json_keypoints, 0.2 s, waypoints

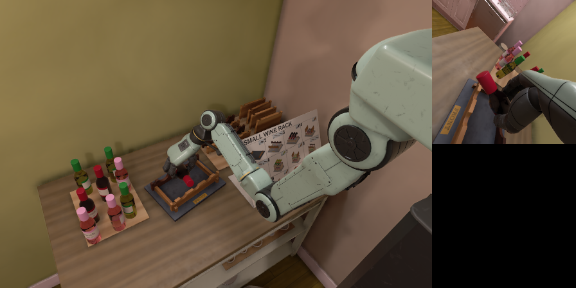R 559 199 146, 17 -3 -99, -3 100 -4, 39, tips 21 28 149, 31 86 150, 9 87 149, -13 52 68. Base. Camera -141 429 1012, 63 -34 -70, -42 -91 6
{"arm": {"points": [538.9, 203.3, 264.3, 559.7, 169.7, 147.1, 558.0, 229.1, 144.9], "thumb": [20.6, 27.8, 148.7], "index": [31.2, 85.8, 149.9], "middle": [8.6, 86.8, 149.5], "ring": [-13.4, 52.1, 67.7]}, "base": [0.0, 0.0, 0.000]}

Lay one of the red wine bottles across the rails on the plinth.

{"arm": {"points": [540.2, 188.0, 259.2, 576.0, 155.2, 147.2, 571.3, 199.1, 141.7], "thumb": [24.0, 61.9, 137.5], "index": [28.5, 68.5, 145.8], "middle": [7.8, 69.5, 143.7], "ring": [-13.3, 52.2, 67.7]}, "base": [-0.1, 0.0, 0.000]}
